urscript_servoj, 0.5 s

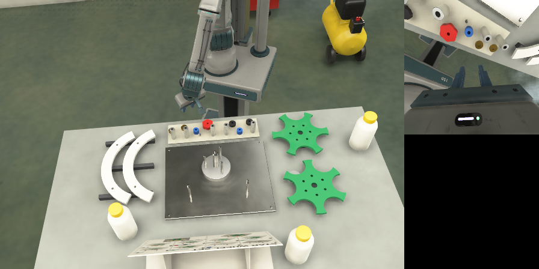R joints -30 17 -28 129 -11 50 -43, 384 -29 116, -22 -28 -93, 80 -60 0, 31. Torso joints 551. Base. Camera 1306 450 1259, -56 -26 -79, -34 94 -7
servoj([-0.5227, 0.3007, -0.4843, 2.2428, -0.1835, 0.8779, -0.7472])
rq_move(183)
set_torso([0.551])
set_base([0.000, 0.000, 0.0000])

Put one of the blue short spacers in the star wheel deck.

servoj([-0.5821, 0.5157, -0.4293, 2.1670, -0.1634, 0.7713, -0.7655])
set_base([0.000, 0.000, 0.0006])
